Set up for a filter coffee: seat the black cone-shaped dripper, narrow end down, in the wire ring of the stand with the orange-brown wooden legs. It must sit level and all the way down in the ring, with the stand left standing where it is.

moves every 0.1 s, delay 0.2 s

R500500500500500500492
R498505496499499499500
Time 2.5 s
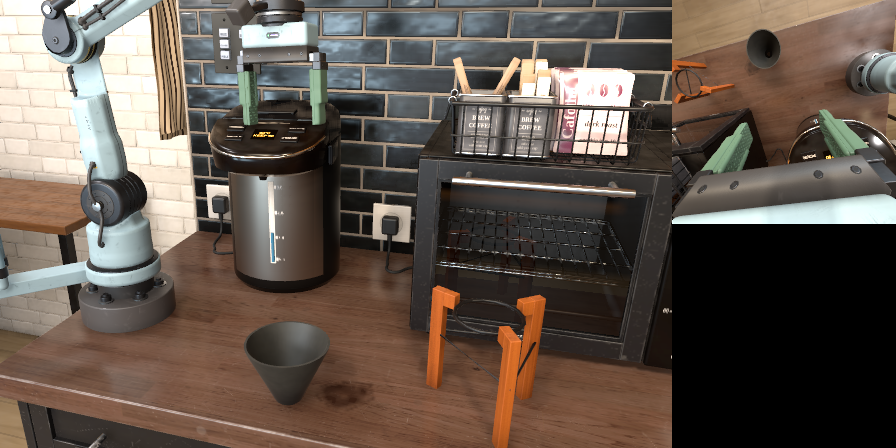C520 R481535450503599490405506530094

R494512490496497498483
R490522482493494496500
R487530476491491494492
R484536470489490492500
R483540467488489492491
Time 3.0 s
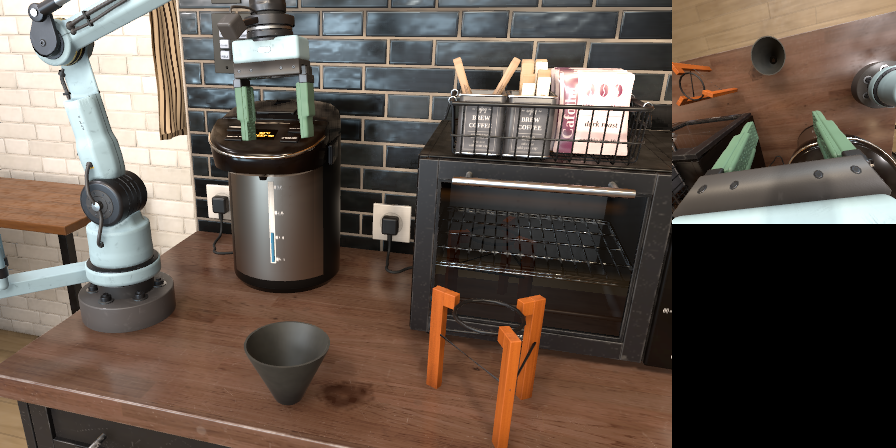C520 R478541445507598484404511524070

R483543467487488492500
R484544467487488492492
R485544467487488491500
R487544467487489491491
R489545469487489491500
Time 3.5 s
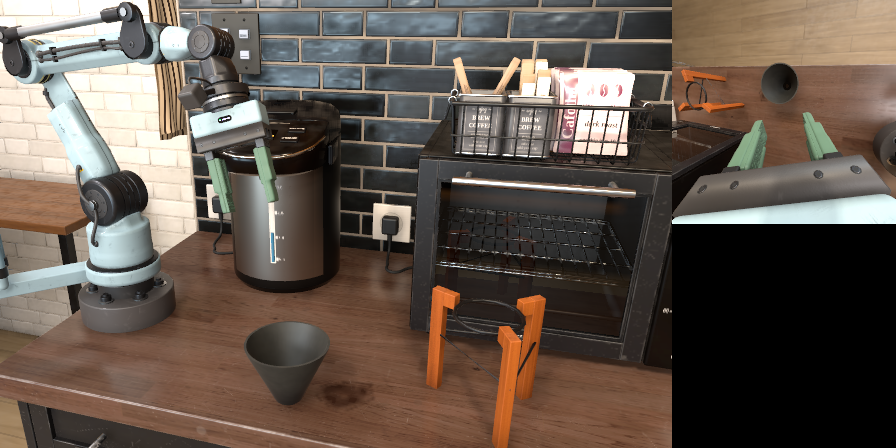C520 R470562429526591467404528501052

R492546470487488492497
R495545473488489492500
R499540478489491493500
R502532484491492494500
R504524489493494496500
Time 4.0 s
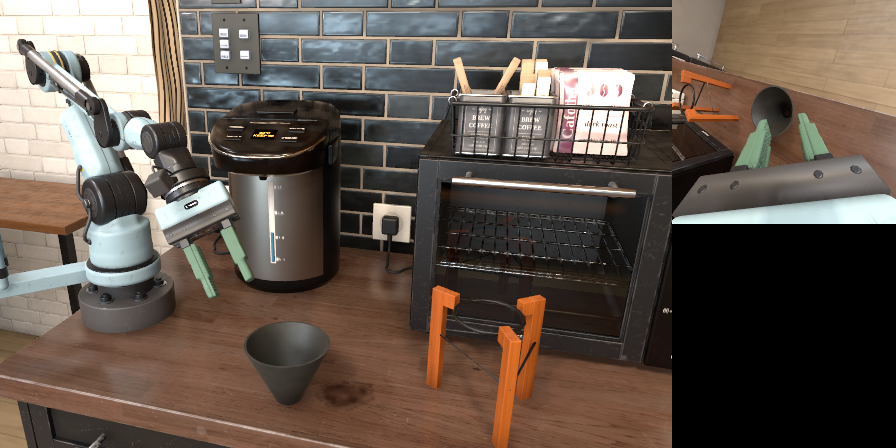C520 R466585414546577456411539475040

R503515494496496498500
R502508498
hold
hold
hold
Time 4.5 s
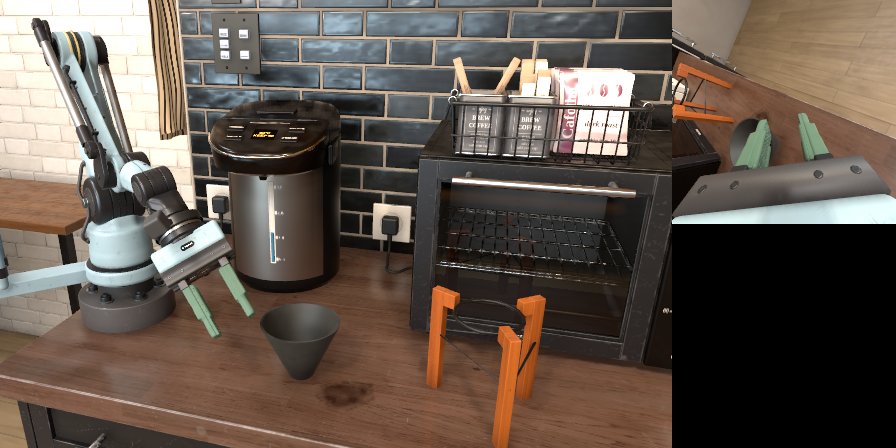C520 R467594410553571453416540465040

R503499512502495500500
R507499524503491501500
R508499529504489502500
R508499526504490502500
R505499516503493501500
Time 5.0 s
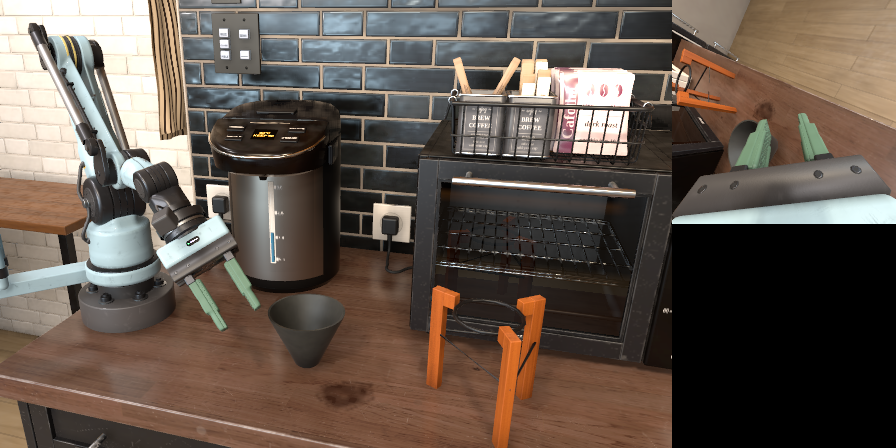C520 R469594416556572460418541459040

R502500507501497500500
R500500501
R500500500
hold
R503501503
R507504510
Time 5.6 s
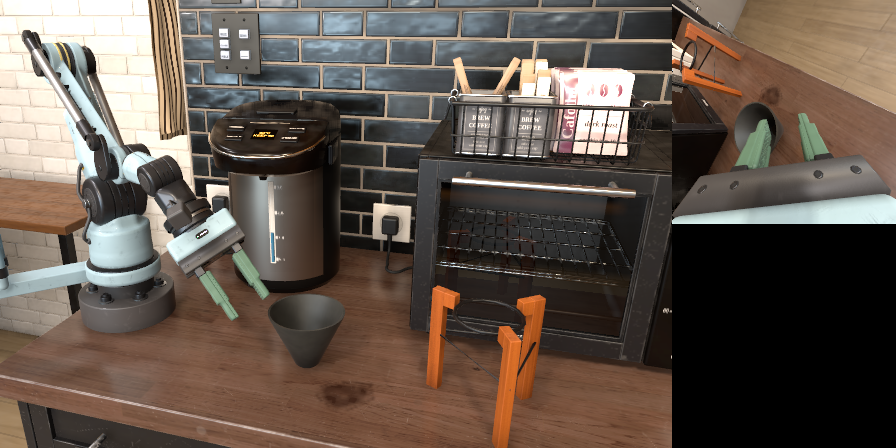C520 R471594422558574466421541454040

R512509512
R515514509
R516516503
R516518497
R513517494500500500490
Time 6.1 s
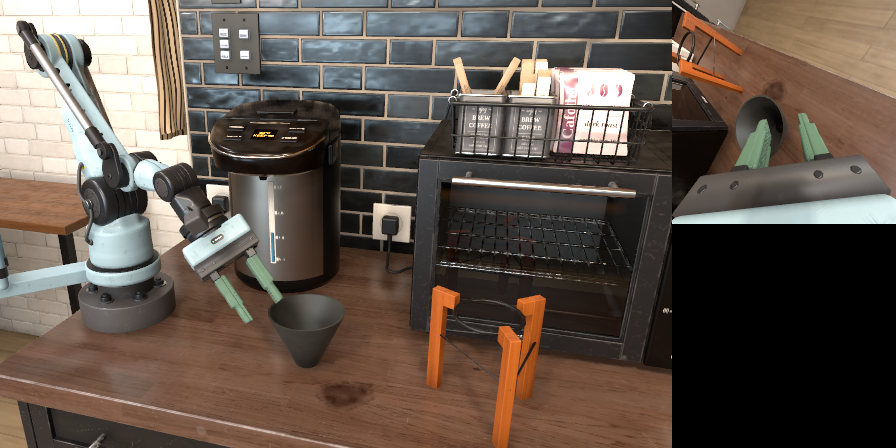C520 R476598426558574466421541454040

R510513495
R506508497
hold
hold
hold
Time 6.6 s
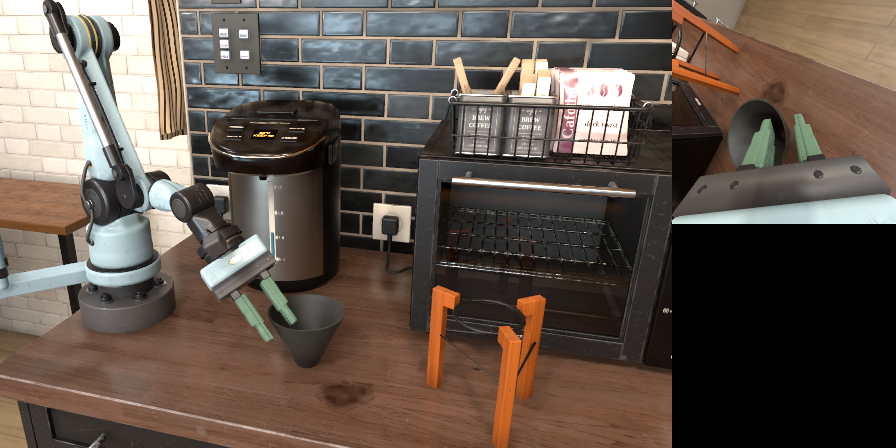C520 R481604423558574466421541454030

R500500500500500501470
hold
hold
hold
hold
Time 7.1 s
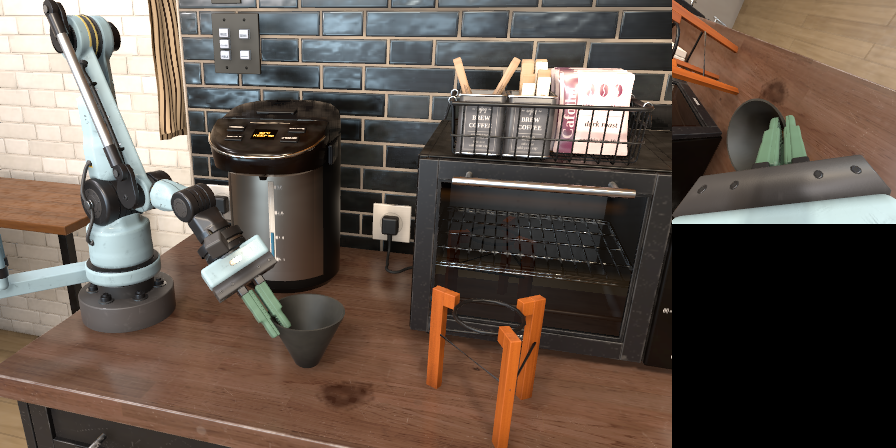C520 R481604423557575466421540454008

hold
R500491500
R501481500500499499500
R504469499500498499500
R508460496500498499500
R515453494500497500500
R521450491500497499500
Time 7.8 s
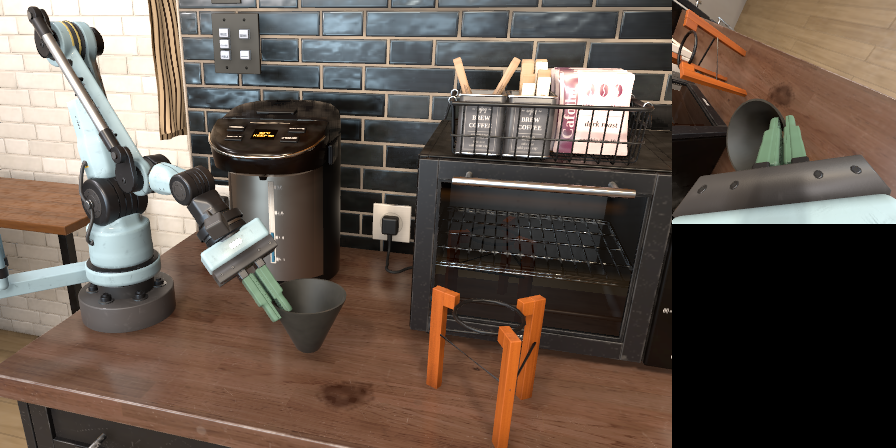C520 R482596423558575467421540453008

R528452488500497499500
R533455485500497499500
R538461483500497499500
R542465481500497499500
R545471480500497499500
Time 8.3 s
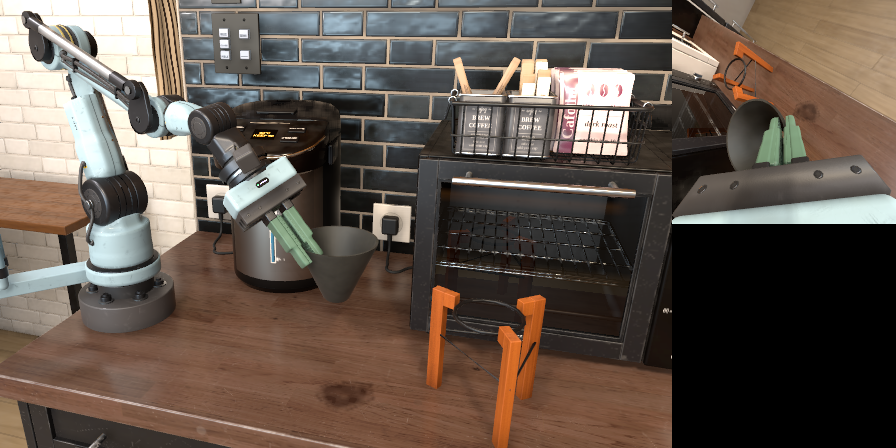C520 R494573417559575470424540449008

R547476479500496499500
R549481478499496499500
R550485478499497499500
R551491478500497499500
R551498477500497499500
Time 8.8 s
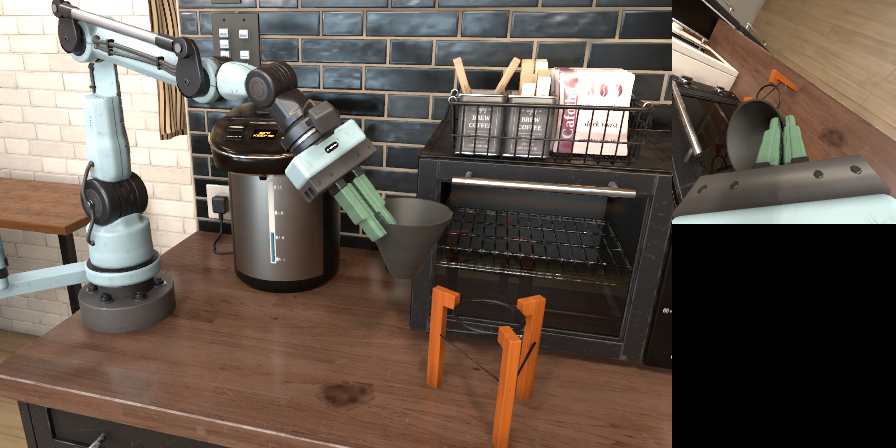C520 R517560406561575474427540444008

R545507479500497500500
R536514484500498500500
R523518490500498499500
R512518495
R504511498
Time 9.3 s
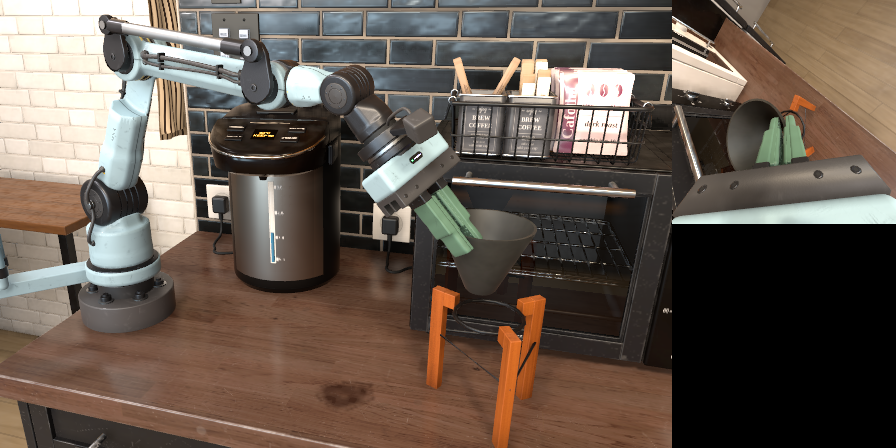C520 R539562396562575477429540441008

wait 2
R500500500
hold
R500505500
R500514500
R500523500501500500500
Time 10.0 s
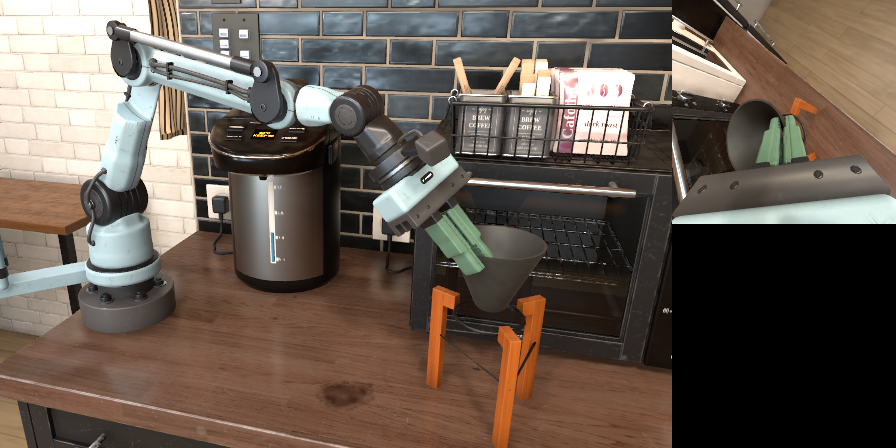C520 R541566395563575477430540441008

R500527501
R499526501
R499522500
R500516500
R500510500
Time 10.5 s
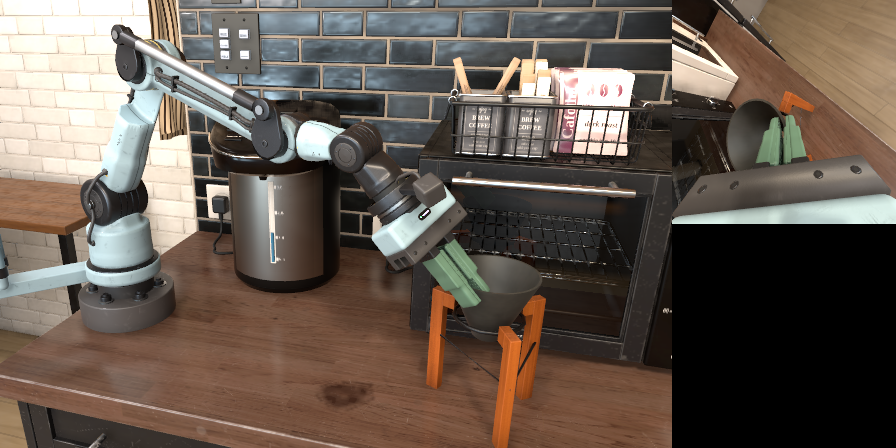C520 R541578396563575477430540441008

R500505500
hold
hold
R500501500500500501518
hold
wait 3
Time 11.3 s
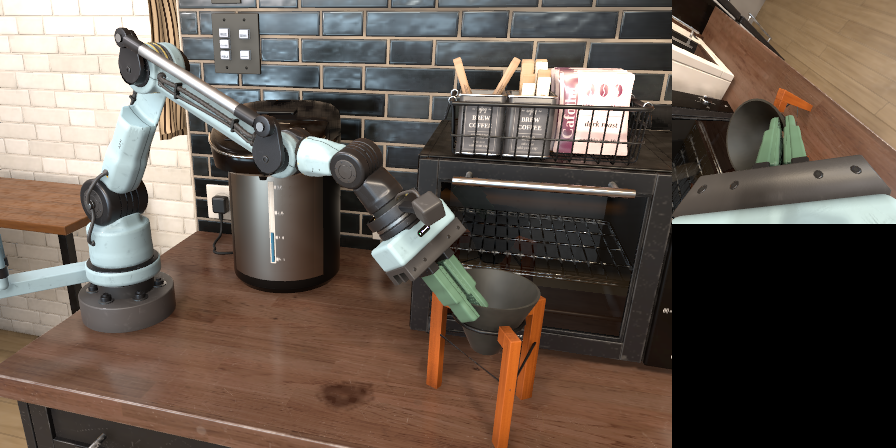C520 R541582395562575477430540441008

hold
R499499501
R494492503
R487483505500500500540
R477472507500500500540
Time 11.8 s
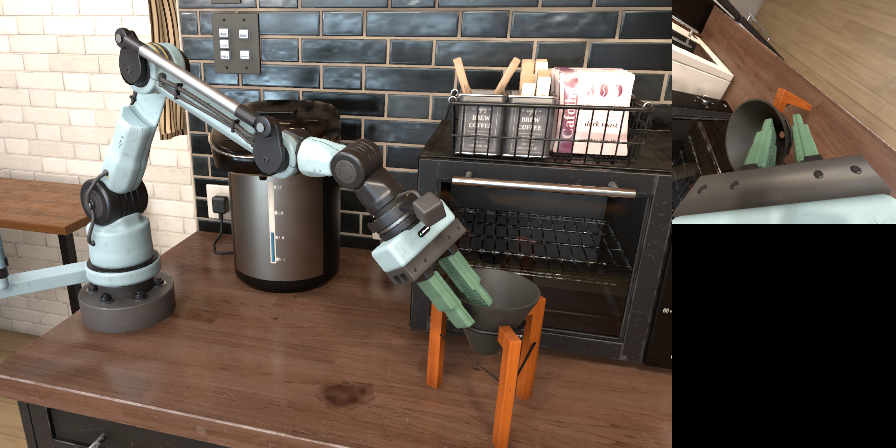C520 R541582396562575477430540441026

R471464509500500500540
R469460510500500500539
R470459511
R473463510
R477469508
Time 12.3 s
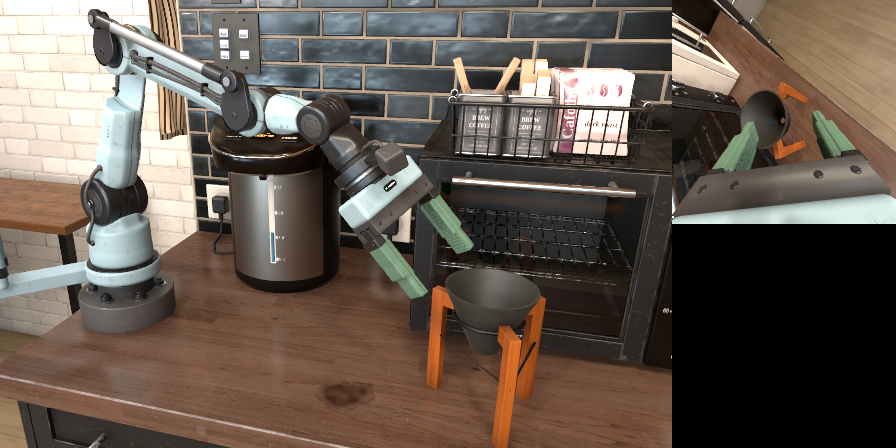C520 R530567400562575477430540441084

R487482504
R495493501
R500499500
hold
hold
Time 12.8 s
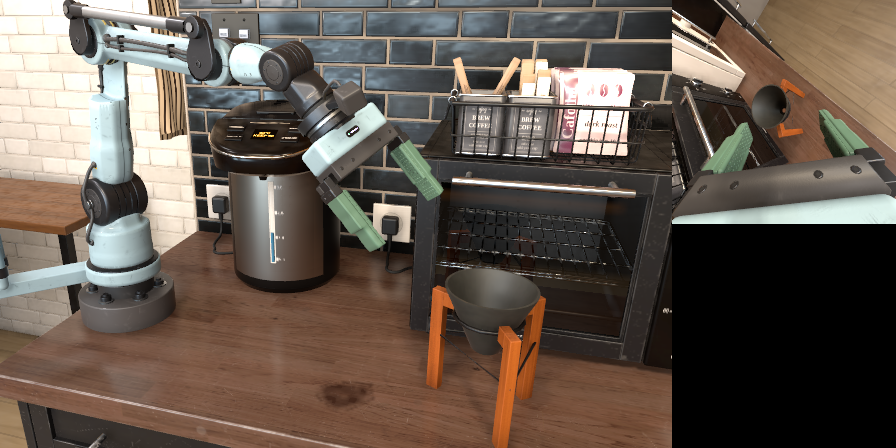C520 R520555403562575478430540441094

hold
hold
hold
hold
hold
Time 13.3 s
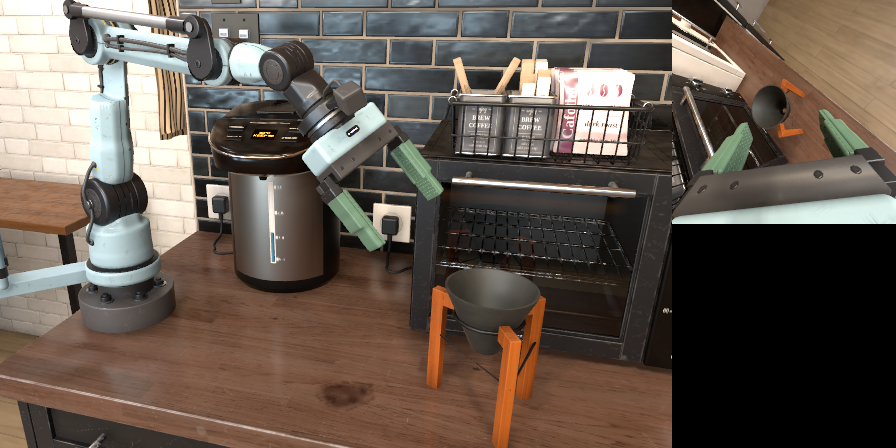C520 R521555403562575478430540441094

hold
hold
hold
hold
hold
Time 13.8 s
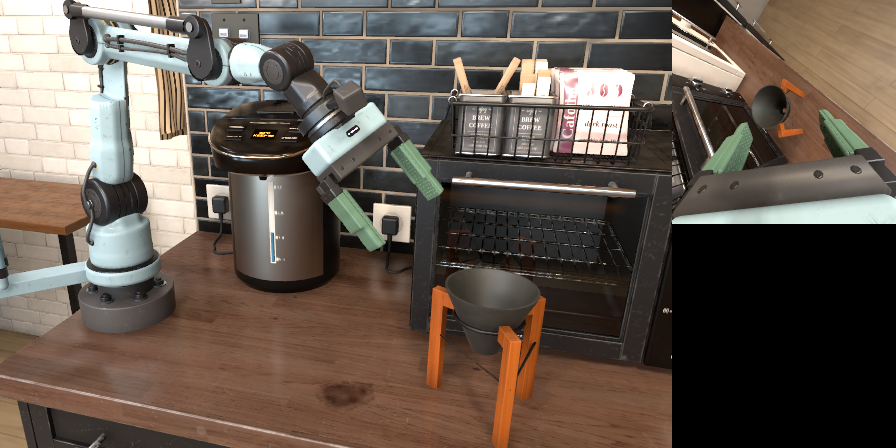C520 R521555403562575478430540441094

done
